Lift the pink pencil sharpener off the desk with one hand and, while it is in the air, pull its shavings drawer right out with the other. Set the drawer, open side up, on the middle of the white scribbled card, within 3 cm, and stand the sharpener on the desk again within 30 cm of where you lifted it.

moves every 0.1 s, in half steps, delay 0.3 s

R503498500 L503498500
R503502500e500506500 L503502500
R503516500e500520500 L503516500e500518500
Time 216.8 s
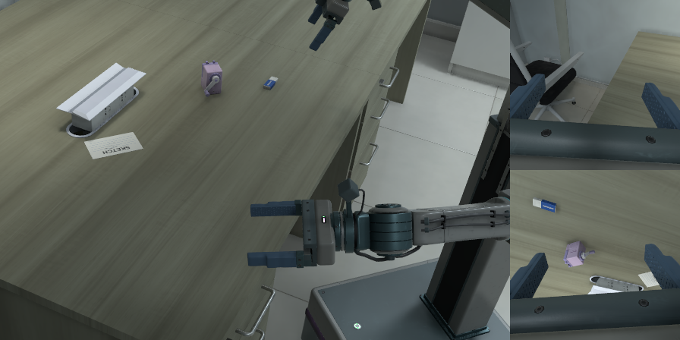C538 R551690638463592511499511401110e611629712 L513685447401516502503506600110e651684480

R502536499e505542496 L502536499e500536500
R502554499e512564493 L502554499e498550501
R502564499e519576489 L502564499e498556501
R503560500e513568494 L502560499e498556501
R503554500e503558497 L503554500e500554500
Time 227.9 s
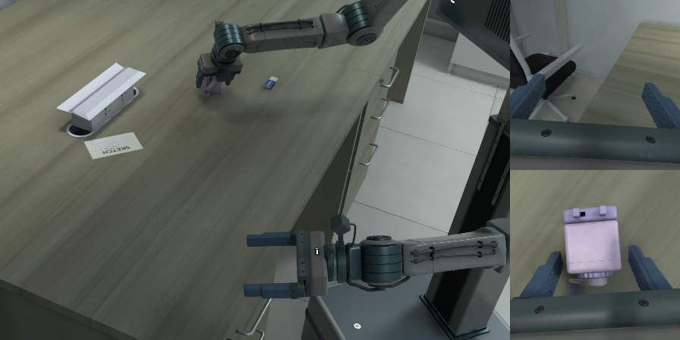C538 R490746663484587547594500533072e585691663 L513702447401516502503506600110e651701480

R502496499500500500490
R502496499501500502490
R503496500501500502490
hold
hold
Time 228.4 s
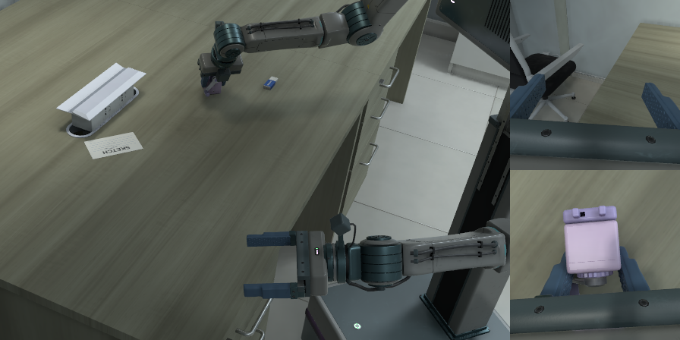C538 R490746663483587547594500534045e586691663 L513702447401516502503506600110e651701480

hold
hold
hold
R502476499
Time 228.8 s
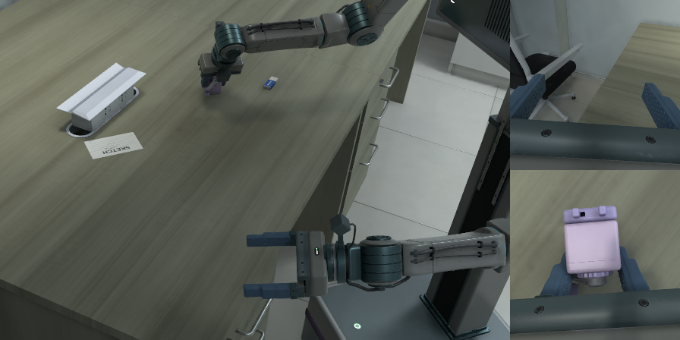C538 R490746663483586547594500534045e586691663 L513702447401516502503506600110e651701480

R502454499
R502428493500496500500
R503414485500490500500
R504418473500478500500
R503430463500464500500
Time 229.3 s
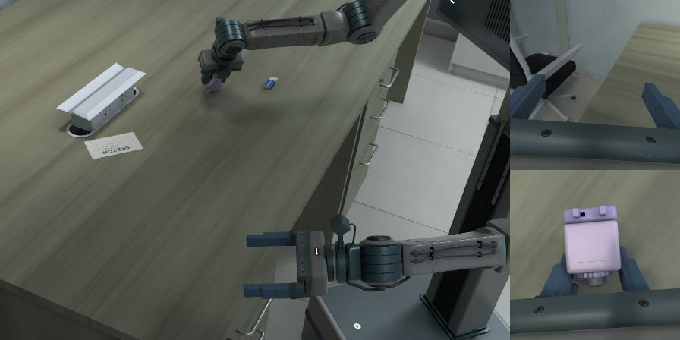C538 R490742663483587547594500534045e586690664 L513702447401516502503506600110e651701480

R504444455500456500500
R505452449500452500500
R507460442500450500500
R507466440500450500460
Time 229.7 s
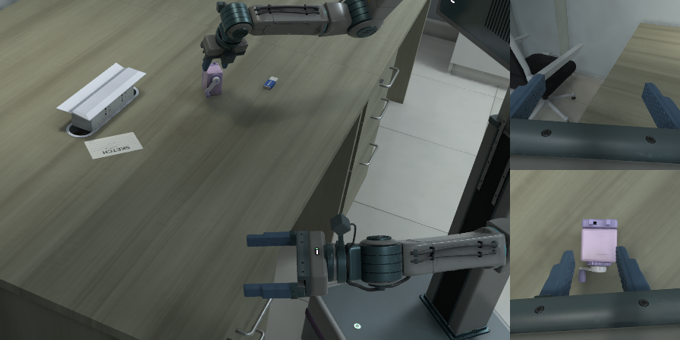C538 R490730658476587544588500547046e586688669 L513702447401516502503506600110e651701480

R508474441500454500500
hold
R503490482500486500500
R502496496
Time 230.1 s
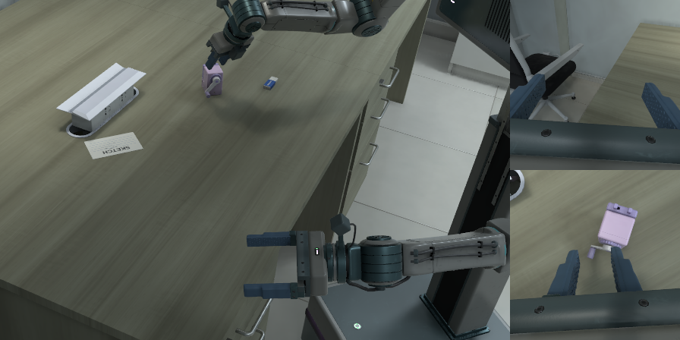C538 R491723647464587535569500572035e590688671 L513702447401516502503506600110e651701480

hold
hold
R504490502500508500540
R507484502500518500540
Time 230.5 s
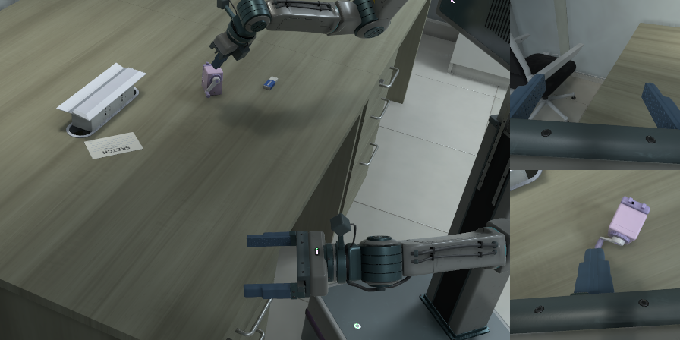C538 R491722645462587532565500576000e591688670 L513702447401516502503506600110e651701480

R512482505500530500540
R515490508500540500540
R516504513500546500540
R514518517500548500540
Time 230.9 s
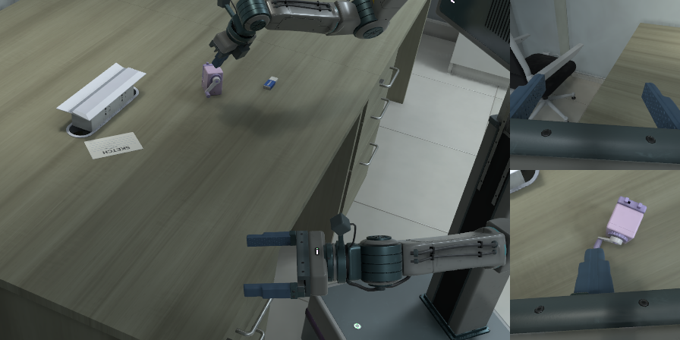C538 R492721645464587534569500573000e590688670 L513702447401516502503506600110e651701480

R510526518500546500540
R507528521500544500534
R504526517500538500500
R501522514500528500500
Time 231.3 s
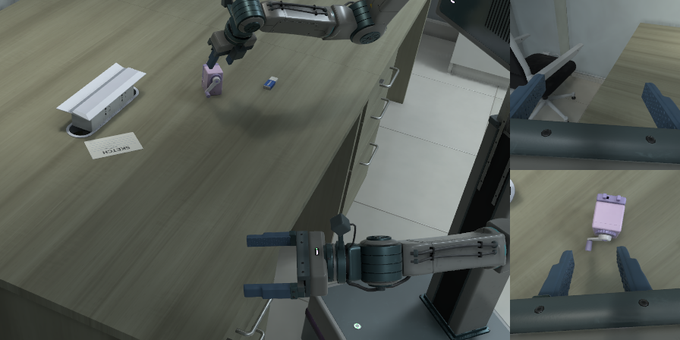C538 R494722648474587542585500553057e588690665 L513702447401516502503506600110e651701480

R502514509500516500500
R502506506
hold
hold
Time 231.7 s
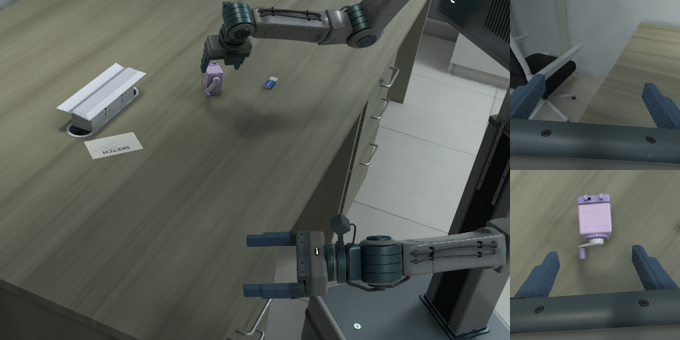C538 R494727651484587547594500533082e585691661 L513702447401516502503506600110e651701480

hold
R499516511501500502492
R494536524501498502500
R491560536
R488570541
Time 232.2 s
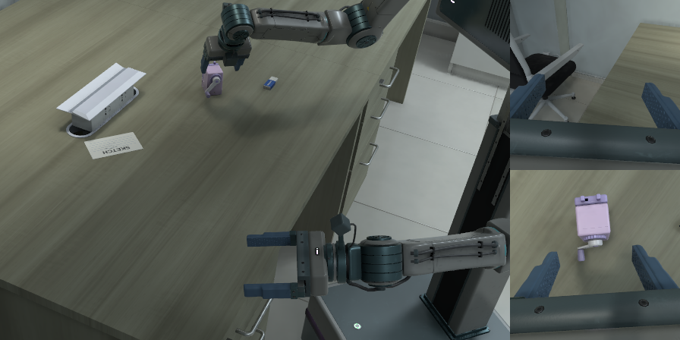C538 R494728651484587547595500532082e585691661 L513702447401516502503506600110e651701480

R489570540500498500500
R490560535
R492544525
R494530518
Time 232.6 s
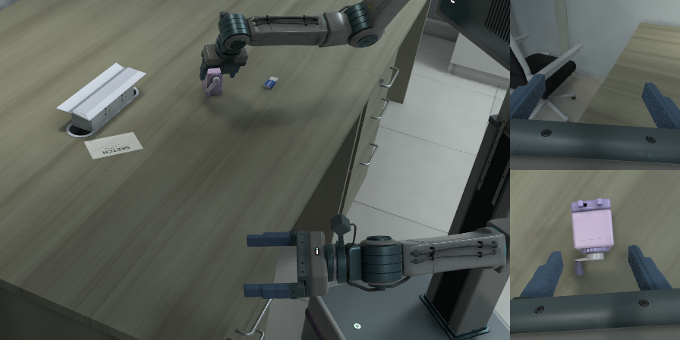C538 R492738657483586547594500533074e586691662 L513702447401516502503506600110e651701480

R498516510
hold
hold
R503498500500500500460
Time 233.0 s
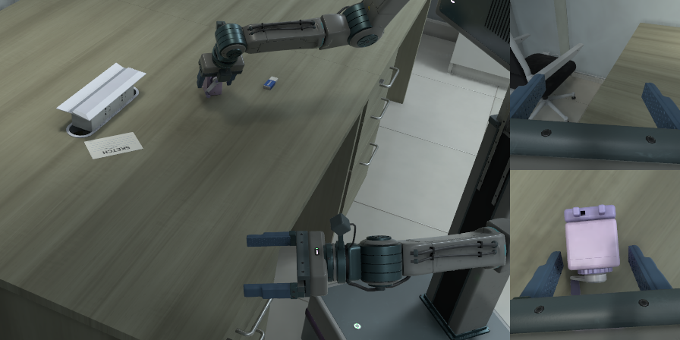C538 R491746661483586547594500533074e586691662 L513702447401516502503506600110e651701480

R503498500500500500460
R503496500500500500460
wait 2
R502498499500500500460
R502498499500500500490
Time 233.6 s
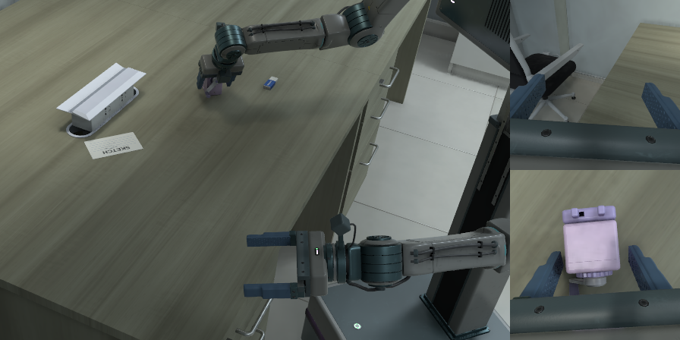C538 R491746661483586547594500533071e586691663 L513702447401516502503506600110e651701480

R502498499500500500490
R502498499500500500490
hold
hold
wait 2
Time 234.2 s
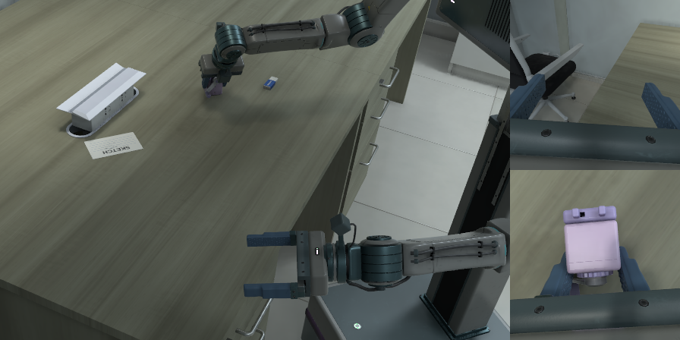C538 R491746661483586548594500533045e586691662 L513702447401516502503506600110e651701480

R500478500 L503498500500500500460
R502456499 L502498499500500500460
R502426496500496500500 L503498500500500500460
R504412486500490500500
R505416475501476502500 L503496500
R505428465501464502500 L503496500500500500479
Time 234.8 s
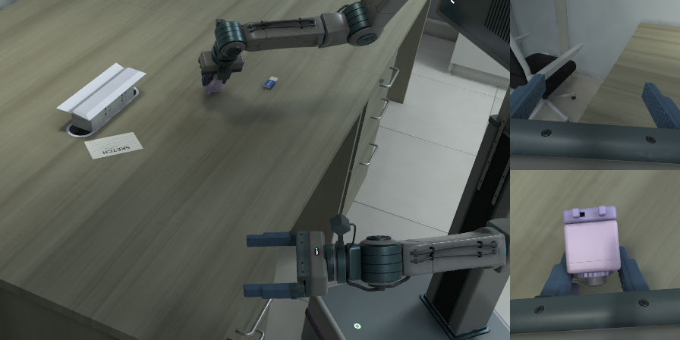C538 R491741661483587547594500534045e586690665 L513702447401516502503506600109e651701480

R505444456500456500500
R505452449500452500500
R505460444500450500500
R506464438500450500500
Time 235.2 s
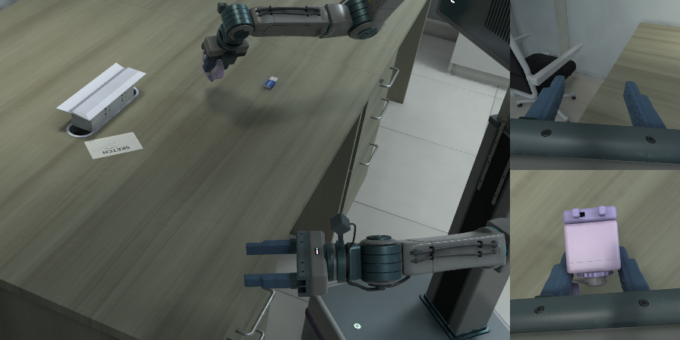C538 R491729656475586544587500550045e587688669 L513702447401516502503506600066e651701480

R507470437500450500500
R509472435500452500500 L503498500
R509476433501452502500 L501500507500506500500
R511480431501452502500 L498502520502512499500
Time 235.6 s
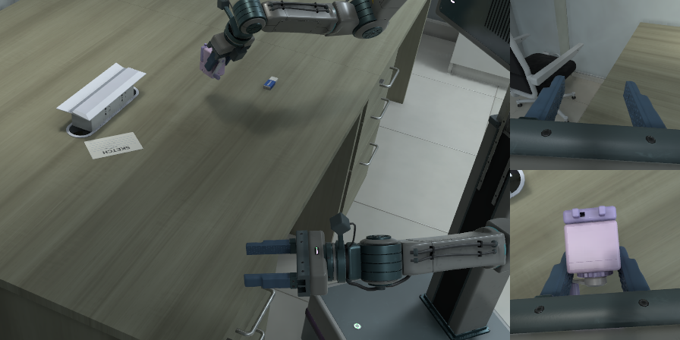C538 R492723646464587535569500572045e590689670 L513702447401516502503506600066e651701480

R509484430500450500500 L495506535500522497500
R511484431500450500500 L492508550500530497500
R509486430498450501500 L493510560500536497500
R512488430498450501500 L491510565502538496500
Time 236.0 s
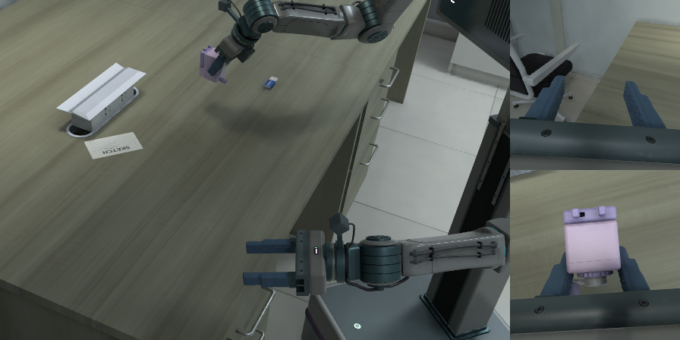C538 R493720635455586524546499589045e594691667 L512703450402517508509505599066e650701480

R511490429498450501500 L494512565501538494500
R512490430500450500500 L494512565499538496500
R512492427500452500500 L494512565499538496500
R512492430501452502500 L494512565499540496500
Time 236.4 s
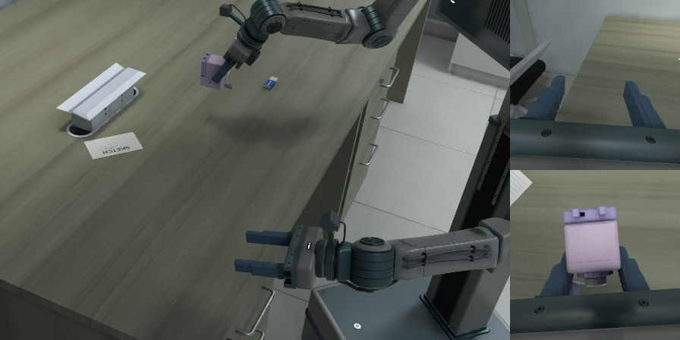C538 R494718623450586509518500598045e596693664 L511705460406519528529505596066e646700480

R512494427500452500500 L494510565499540496500
R514494429500450500500 L497510565499540496500
R515496428500450500500 L497510565499538496500
R515496430498450501500 L497512565499538496500
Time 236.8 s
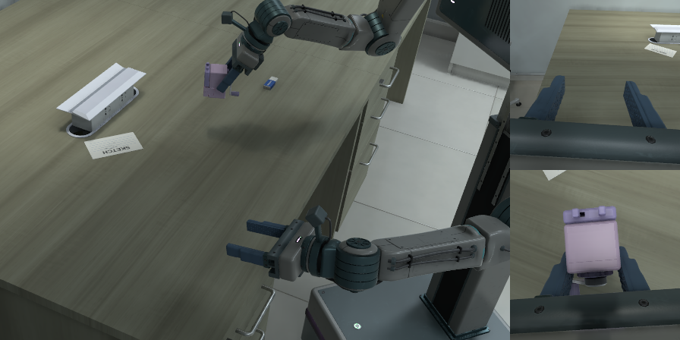C538 R496718613449586497493500600045e598695660 L509707469414522545547505588066e641700481

R515498430498450501500 L497512562499538496500
R515498430500450500500 L497512562499538496500
R517500429500450500500 L497510562498540494500
R517498429500452500500 L499512561496540495500
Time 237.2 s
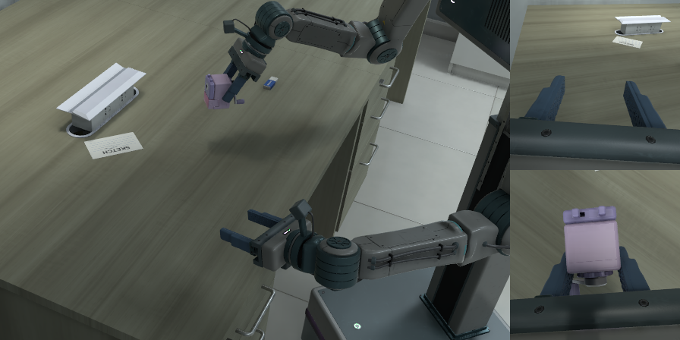C538 R498717599453586481461500592045e598698653 L509710482428524565568504573066e631698483

R517498429500452500500 L499512561496540495500
R516500432500452500500 L500512560497538497500
R516500432498450501500 L499510561497538497500
R516500432498450501500 L500512560496538498500
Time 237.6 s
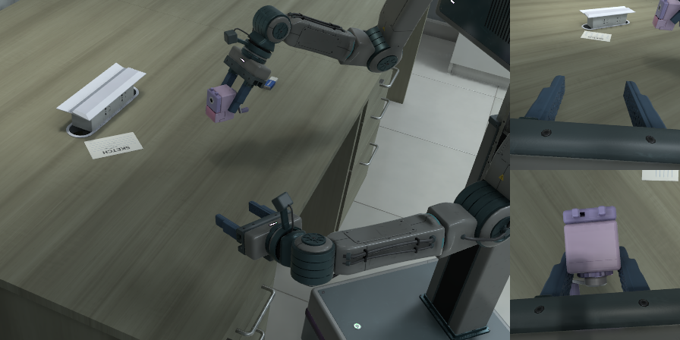C538 R500718587461586468437500578045e597700645 L508712492446527579583502556066e621695485

R518500431500450500500 L500512560495538497500
R518500431500450500500 L500512560495538497500
R518502431500450500500 L502512558495538497500
R518502433500450500500 L502512558496538498500
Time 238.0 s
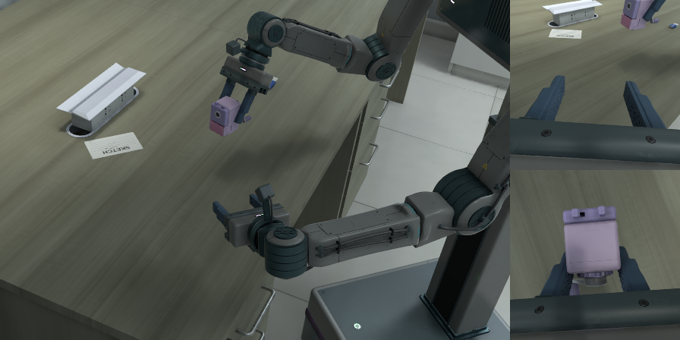C538 R503718576471586458417500556045e595702636 L507715502465529589593502536066e611690487

R518502433500452500500 L503512557496538498500
R518502433500452500500 L503512557496538498500
R517504426500456500500 L503514560496536498500
R516504419498460501500 L501514561496532498500
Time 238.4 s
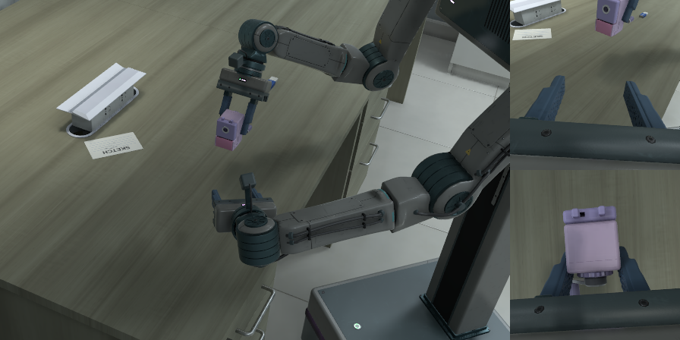C538 R505719564485586452405500530045e592702625 L507717512485532594599501515066e600684490

R515502418498474501500 L502514558
R511502426 L502512550497510500500
R508498450 L504506533
hold
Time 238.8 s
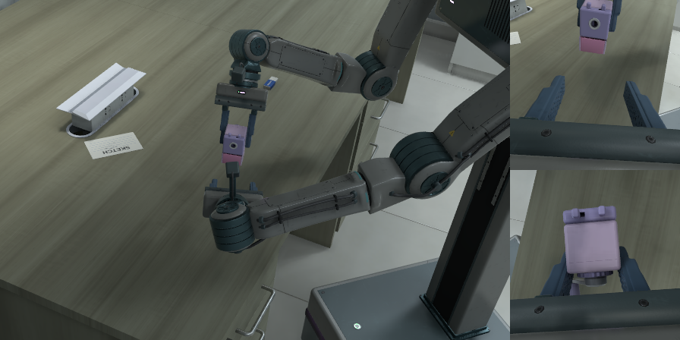C538 R507721551496586449400500507045e589702612 L507720522503534594600500496066e589675494

R502496493
R502498499500500500500
hold
hold
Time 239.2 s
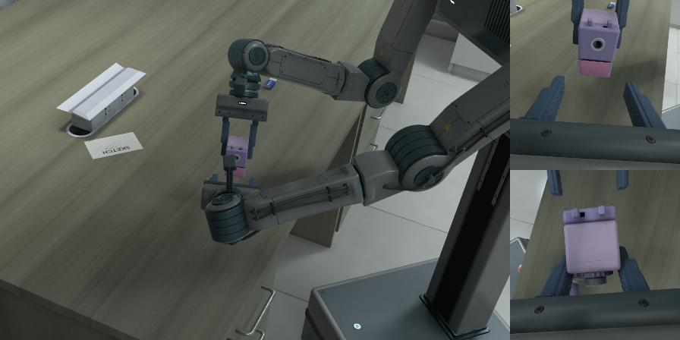C538 R508721545497586449400499505045e590701605 L507721526505534594600500495066e589676496

hold
hold
L506494501
L506494501
R501496502
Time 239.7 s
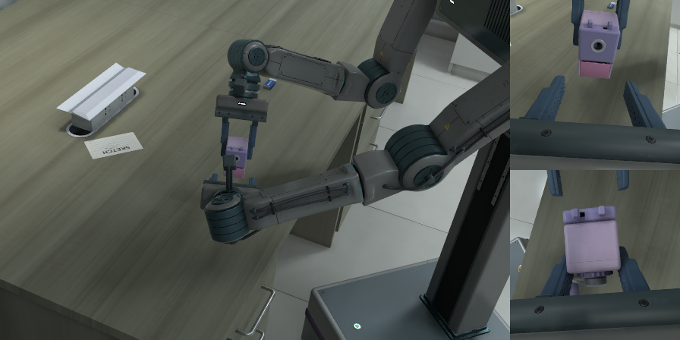C538 R508721545497586449400500505045e590701605 L507721526505534594600500495066e589676496

hold
hold
L504504517
L505510537500502500500
L505516553
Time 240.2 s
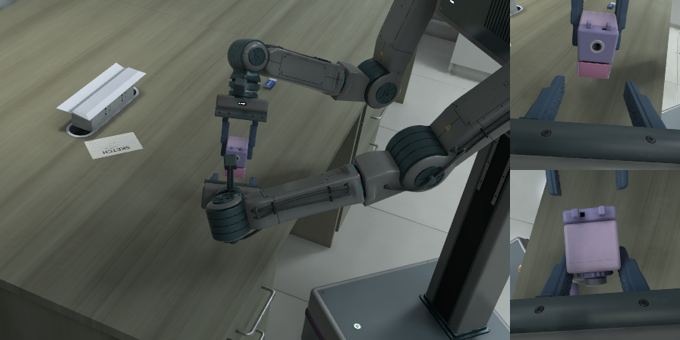C538 R508721545497586449400500505045e590701605 L507721526504534594600500495066e589676496

L503516554
L504514546
L505508535
L505504519
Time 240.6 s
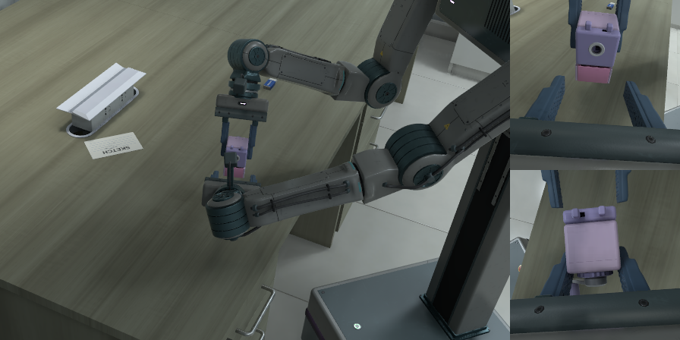C538 R508721545497586449400500505045e590701605 L507723532505534594600500494066e589676500

hold
hold
L503496500500500500471
hold
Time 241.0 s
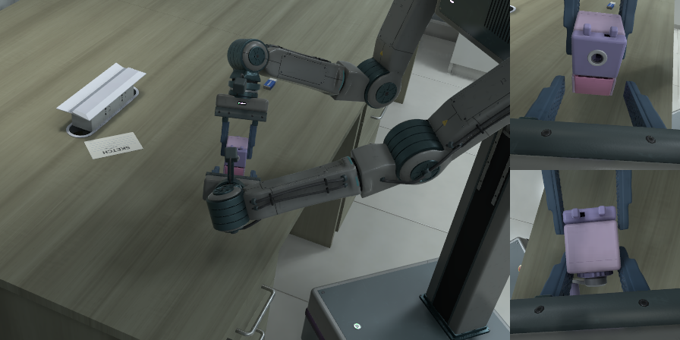C538 R508721545497586449400500505045e590701605 L508725537505534594600500494066e590677503

hold
hold
hold
hold
hold
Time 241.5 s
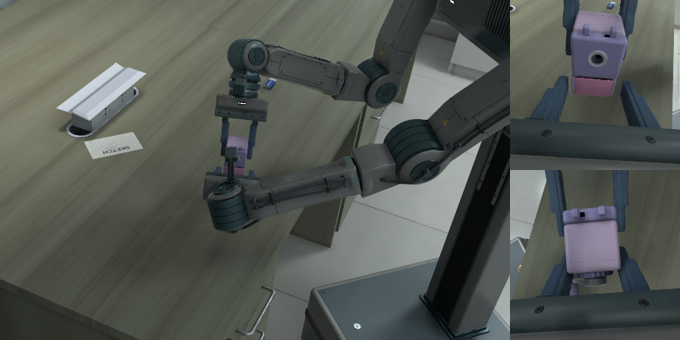C538 R508721545497586449400500505045e590701605 L508725537505534594600500494045e589677503

L504498502500500500492
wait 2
L503496495
L504496486
L503496472
L503498456
L501498445
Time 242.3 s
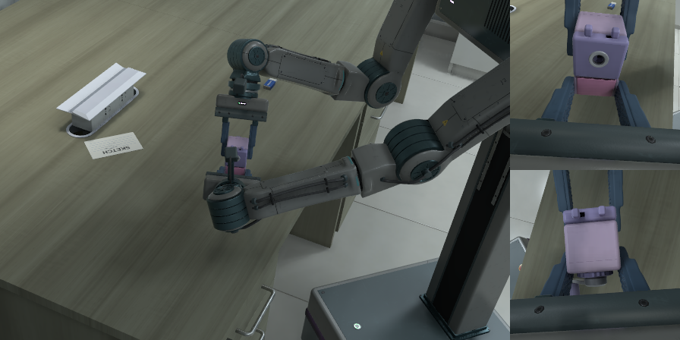C538 R508721545497586449400500505045e590701605 L508725537505534594600500495045e589677502

L501498439
L500496440
L501496445
L502494465
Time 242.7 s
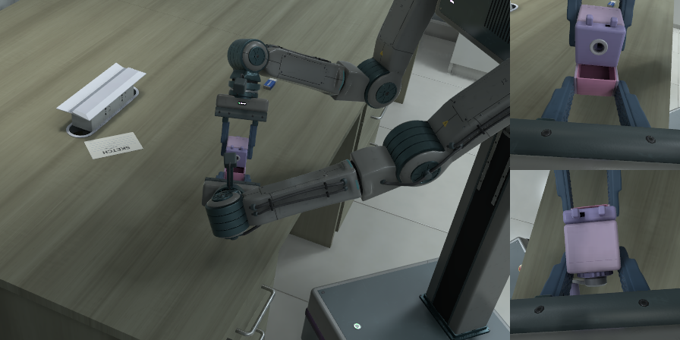C538 R508721545497586449400500505045e590701605 L507725532505534594600500495045e588675499

L503496482
hold
hold
hold
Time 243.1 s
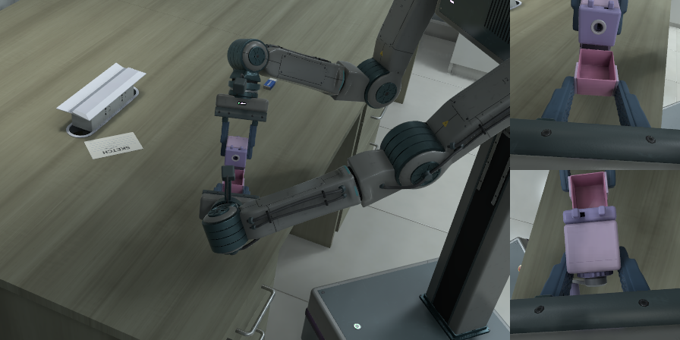C538 R508721545497586449400500505045e590701605 L507725522505534594600500495045e585671492

hold
R501498520500506500500
R498502541500512500500
R489512569500524500500
R481528583500534500500
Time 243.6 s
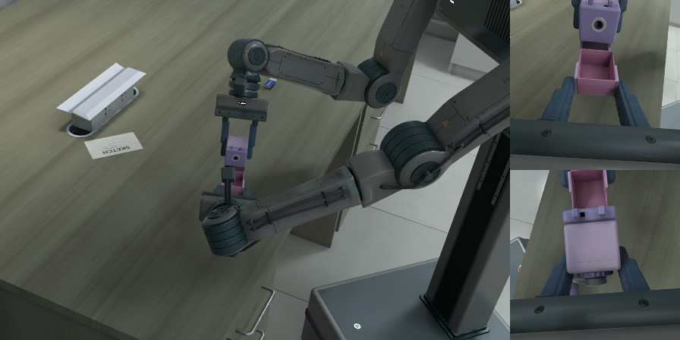C538 R508721545497586449400500505045e590701605 L507725522505534594600500495045e585671492

R477550582500540500500
R474572569500542500500
R480586545500536500500
R486588527501528502500
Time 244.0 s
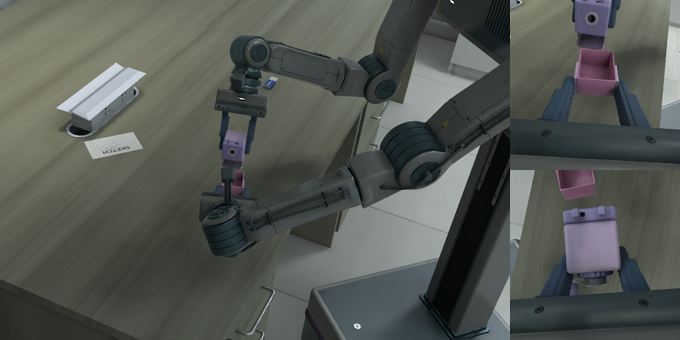C538 R506724556490586450402500519045e592703618 L507725522505534594600500495045e585671492

R495576512
R498560504
R501540502
R503526500
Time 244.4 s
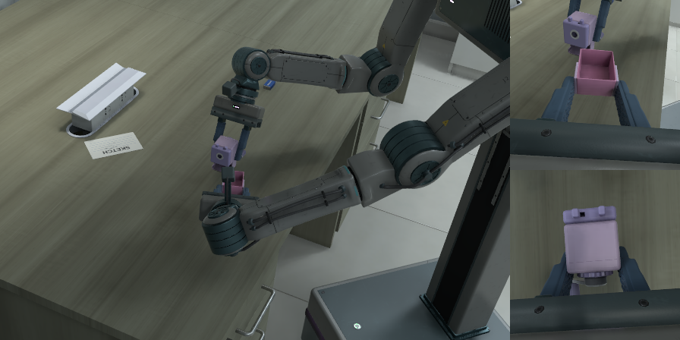C538 R502737563481586453407500537045e596703623 L507725522505534594600500495045e585671492

hold
hold
hold
R503498500500500500525
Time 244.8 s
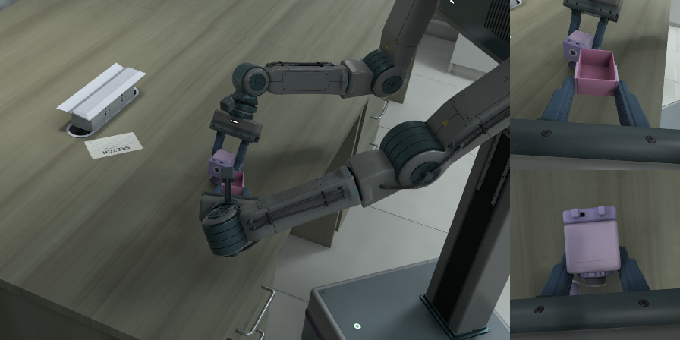C538 R502746564479586454408499540045e597704623 L507725522505534594600500495045e585671492

hold
hold
hold
hold
hold
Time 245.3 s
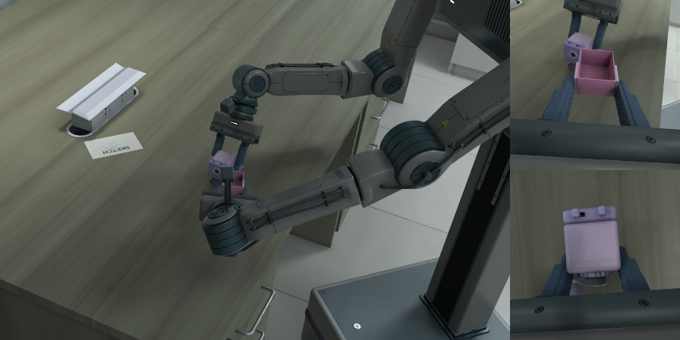C538 R502746564479586454408499540045e597704623 L507725522505534594600500495045e585671492

R503494500
R506480508
R511460519
R517432530
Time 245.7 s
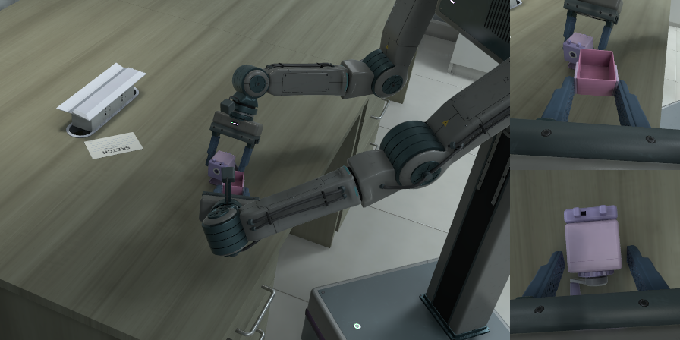C538 R502746564480586454408499540070e597704623 L507725522505534594600500495045e585671492

R520412533498498501500
R521392516496486501500
R521384491496474501500 L504496502
R520384458493466501500 L504496517
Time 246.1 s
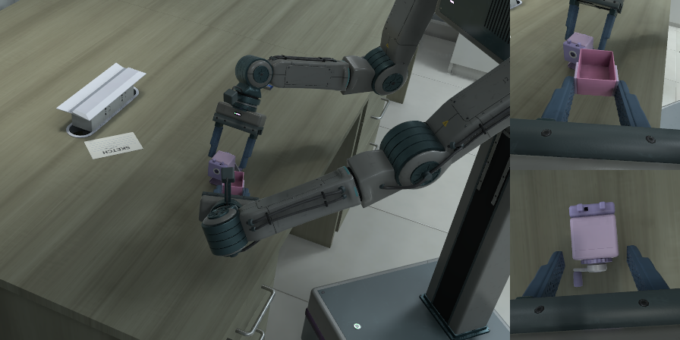C538 R504737568479586454408499540070e598704628 L507725522505534594600500495045e585671492

R516392435493462501500 L504496533
R514410413493462501500 L506496547
R510430403493464501500 L506496547
R508462410494472499500 L507496533
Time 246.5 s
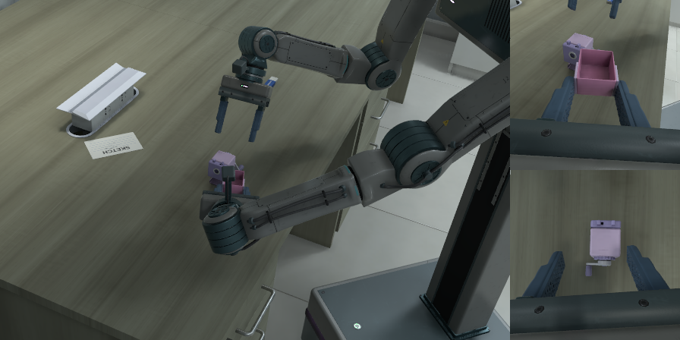C538 R507719564487585448403500524070e592703627 L507725524505534594600500494045e586672493

R507492430497482500500 L504496517
R504506458
hold
hold
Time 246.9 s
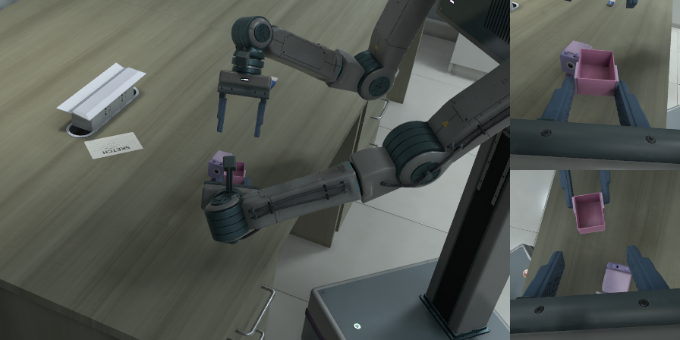C538 R508711550496583444400500508070e587701614 L507725530505534594600500494045e588675498

hold
hold
hold
R501518486
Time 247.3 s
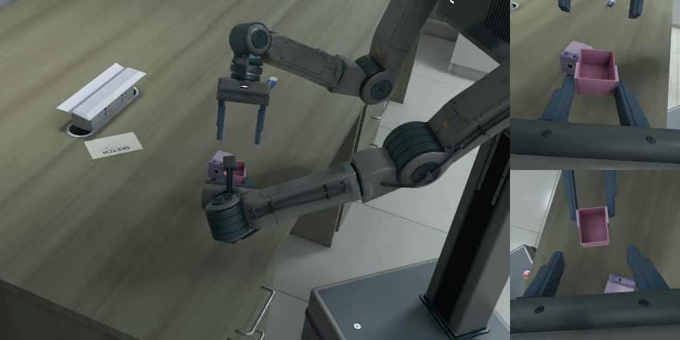C538 R508712547497583444400500506070e588701609 L507725530505534594600500495045e588675498

R501540473
R501556463
R501556460
R500548466
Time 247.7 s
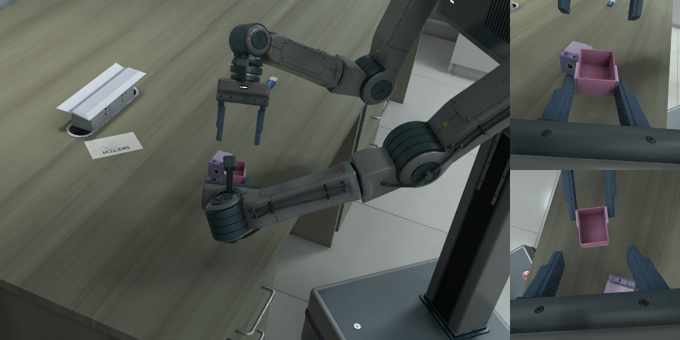C538 R508715545497583444400500506070e588701607 L507725530505534594600500495045e588675498

R502536475
R501520486
hold
hold
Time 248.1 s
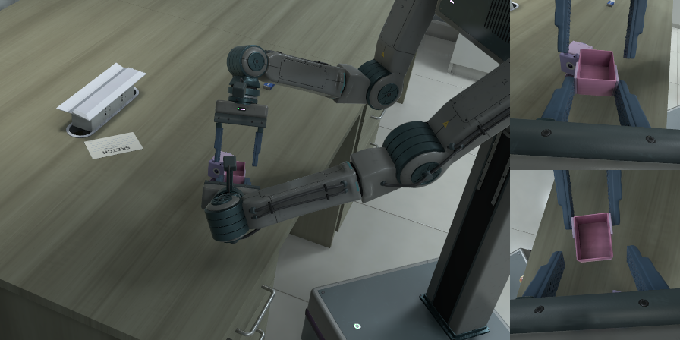C538 R508723539497583444400500506070e591701603 L507725530505534594600500495045e588675498

R501496502498498501465
hold
hold
R503498500500500500500
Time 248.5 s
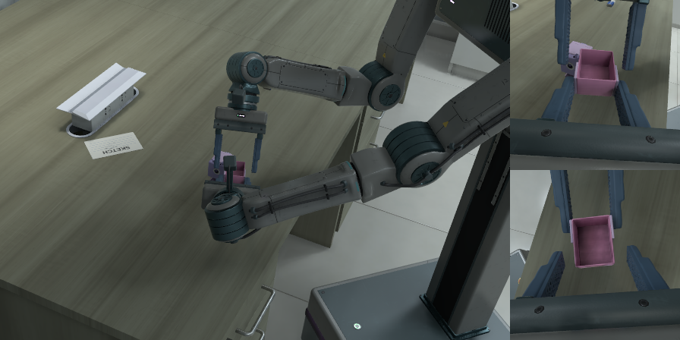C538 R508725538497583444400500506070e591701602 L507725530505534594600500495045e588675498

hold
hold
hold
hold
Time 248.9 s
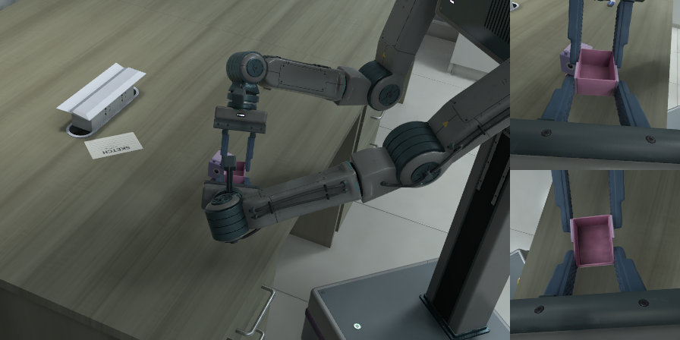C538 R508725538497582444400500505040e591701602 L507725530505534594600500495045e588675498

L503496500500500500529
hold
hold
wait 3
R497496513 L502492490
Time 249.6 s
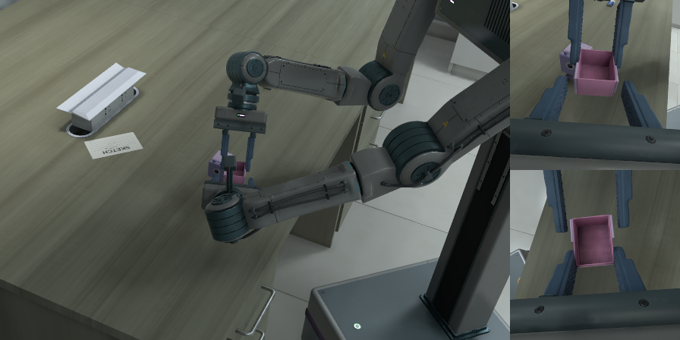C538 R508725538497583444400500505040e591701602 L507725530505534594600500494074e588675498

R488494533 L502484467
R477494553500508500500 L500474438
R461496563500520500500 L497464409
R452500561500532500500 L498460400
R447502555500542500500 L497462409
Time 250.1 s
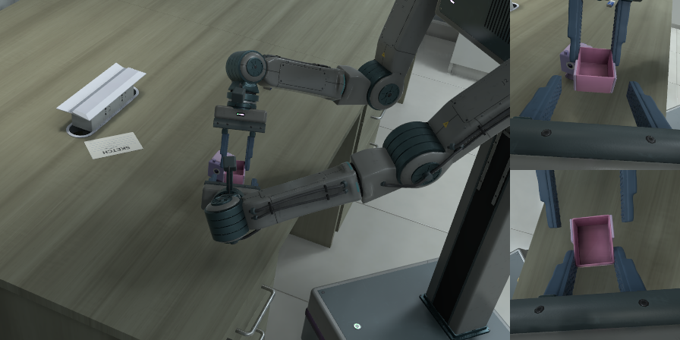C538 R507724540497583444400500505040e590701604 L507724529505534594600500495074e588675497

R446504547500546500500 L502474436
R445504543500548500500 L502484467
R445504540500548500500
R444506542501548502500
